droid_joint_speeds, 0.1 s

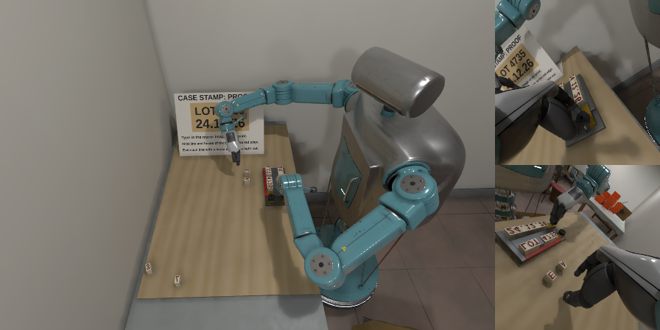R joints 83 33 -75 63 -69 82 109, 547 -181 107, -7 -4 -100, -15 99 -3, 22, tips 15 21 124, 15 73 125, 6 43 74. L joints 68 31 -81 119 64 -58 4, 356 -13 61, -4 -2 -100, -15 99 -1, 12, tips 15 -28 124, 15 -66 125, 7 -44 63. Torso joints 276. Base. Camera 513 650 925, -1 -70 -72, -100 3 -1

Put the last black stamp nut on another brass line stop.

[0.00, 0.00, 0.00, 0.00, 0.00, 0.00, 0.00, 0.77, 0.000, 0.000, 0.000, 0.000, 0.000, 0.000, 0.000, 0.000, 0.000, -0.02, -0.02, -0.01, -0.06, -0.01, 0.03, -0.04, 1.00, 0.000, 0.000, 0.000, 0.000, 0.000, 0.000, 0.000, 0.000, 0.000, 0.000, 0.000, 0.000, 0.00]
